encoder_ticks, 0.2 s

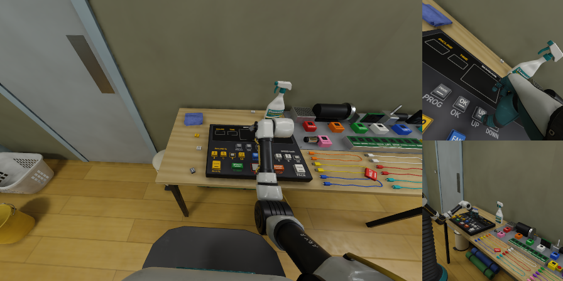R joints 30 -1 88 -1 -77 -1, 601 -227 89, 6 -1 -100, 100 1 6, 41, tips 15 8 125, 15 85 126, 6 43 74, -10 40 64, -21 39 59. Torso joints 399. Base. Camera 77 1 649, 66 4 -75, 5 -100 0
2388,2040,3050,2039,1175,2039,41,15,8,125,15,85,126,6,43,74,-10,40,64,-21,39,59,399,0,0,2048

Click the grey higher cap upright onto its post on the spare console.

2398,2042,3031,2042,1195,2039,42,15,8,125,15,85,126,6,43,74,-10,40,66,-21,39,59,399,0,0,2048
